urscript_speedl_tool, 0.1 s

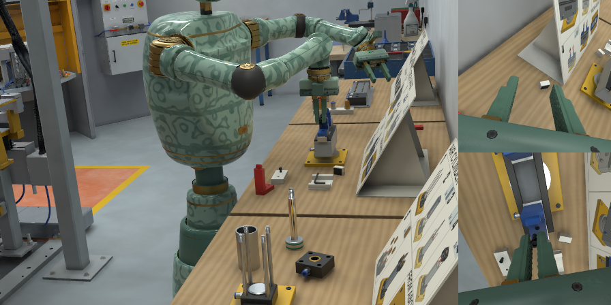R 234 460 1848, 0 100 0, 97 0 -24, 8. L 479 408 2134, 16 55 -82, -98 -1 -20, 42. Base. Camera 610, -2 28 96, 100 9 0

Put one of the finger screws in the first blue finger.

speedl(in_tool([0.000, 0.000, 0.000, 0.00, 0.00, 0.00]), a=5) # right
rq_move(255) # right
speedl(in_tool([0.000, 0.000, 0.000, 0.00, 0.00, 0.00]), a=5) # left
rq_move(157) # left
set_base([0.000, 0.000, 0.00])
